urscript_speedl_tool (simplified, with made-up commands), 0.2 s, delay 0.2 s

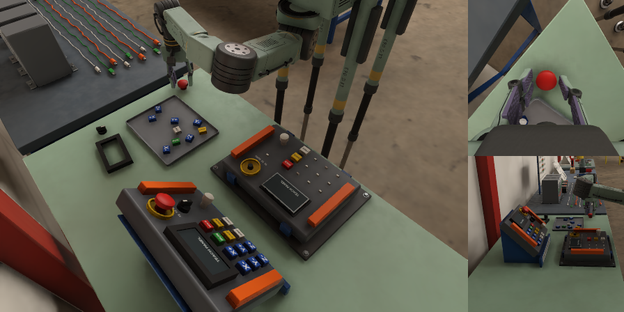R -209 682 914, 0 100 0, 100 0 -8, 48. Base. Camera 716, -3 77 63, 100 3 0

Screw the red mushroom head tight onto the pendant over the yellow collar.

speedl(in_tool([0.002, -0.001, -0.007, 0.00, 0.00, 0.00]), a=5)
rq_move(237)
set_base([0.000, 0.000, 0.00])
